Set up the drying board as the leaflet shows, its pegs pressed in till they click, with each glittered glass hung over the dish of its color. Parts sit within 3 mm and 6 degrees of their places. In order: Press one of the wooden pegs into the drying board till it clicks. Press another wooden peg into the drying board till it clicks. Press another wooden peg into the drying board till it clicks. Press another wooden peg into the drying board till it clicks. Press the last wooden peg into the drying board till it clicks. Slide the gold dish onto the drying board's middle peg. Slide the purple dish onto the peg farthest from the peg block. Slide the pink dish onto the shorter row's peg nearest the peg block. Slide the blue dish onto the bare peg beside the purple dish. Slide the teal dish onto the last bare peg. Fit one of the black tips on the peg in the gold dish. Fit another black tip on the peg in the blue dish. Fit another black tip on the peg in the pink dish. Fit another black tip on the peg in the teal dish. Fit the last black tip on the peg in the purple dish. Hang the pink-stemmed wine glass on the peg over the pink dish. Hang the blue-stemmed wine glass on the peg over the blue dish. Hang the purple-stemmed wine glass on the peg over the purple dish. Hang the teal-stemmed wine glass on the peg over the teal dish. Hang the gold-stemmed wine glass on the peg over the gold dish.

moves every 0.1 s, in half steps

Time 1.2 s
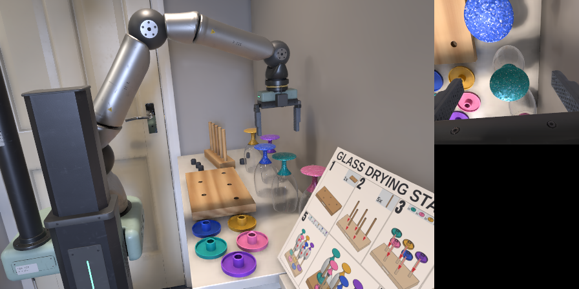C516 R543561484500600500599500517110e458480459

B552499500
B544500500
B535499500
B524499500
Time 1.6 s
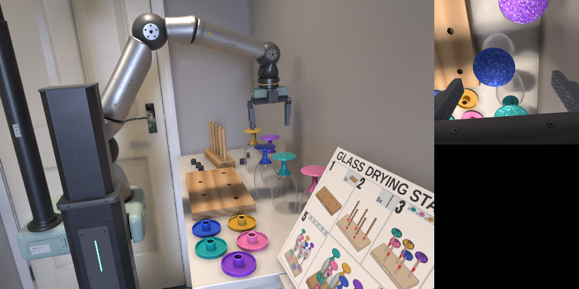C516 R541561501500600500599500517110e456480479

B511500500
hold
hold
hold
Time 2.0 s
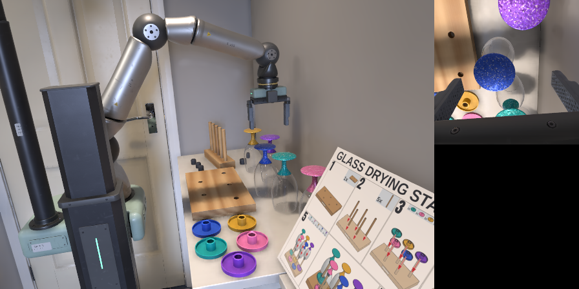C516 R540561503500600500599500517110e455480482

hold
hold
R492502515500506500460
R481504531500512500460
R469506554500518500460
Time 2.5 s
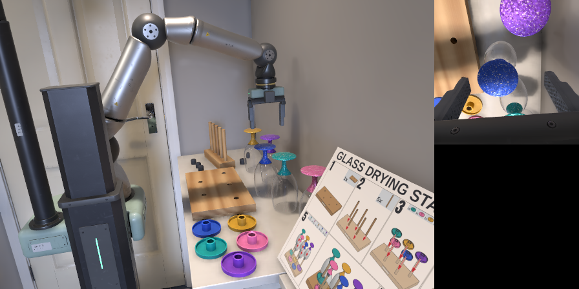C516 R538561506500600500599500513077e454480483

R458506572500526500460
R450508585500530500460
R447510589500532500500
R447510591500532500500
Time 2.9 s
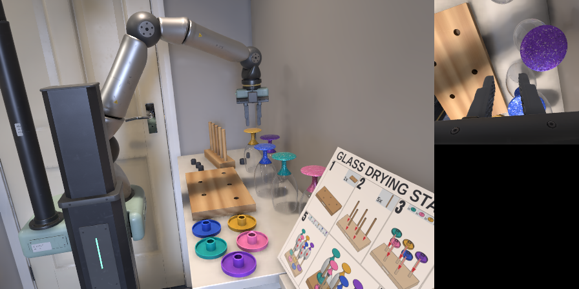C516 R529563522500600500600500494029e449478489

R447510591500532500500
R447510591500534500500
R447510591502534500500
R447512591502532500500
